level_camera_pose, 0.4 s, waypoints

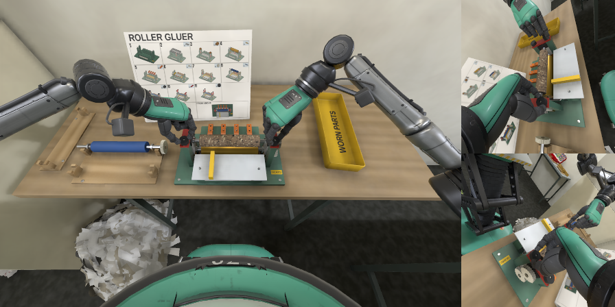R 123 372 293, -1 100 0, -89 -1 -45, 7, tips 13 31 124, 17 64 125, 7 44 66, -10 40 59, -21 40 53. L -130 371 295, -1 100 0, -89 -1 -45, 7, tips 16 -32 124, 15 -64 125, 7 -44 65, -10 -40 58, -21 -40 53. Base. Head 0 50. Camera 1300, 0 83 55, 100 0 0
R531593323499600500411499455007t500500500i500500500m500500500r500500500l500500500 L468593324499600500411499455007t500500500i500500500m500500500r500500500l500500500 B500500500 E500500

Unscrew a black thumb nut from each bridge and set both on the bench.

R531593323499600500417499445000t502509498i499491498m500501497r500502497l500501498 L467593324500600500417500445000t500491497i501509497m500499497r500500499l500500499
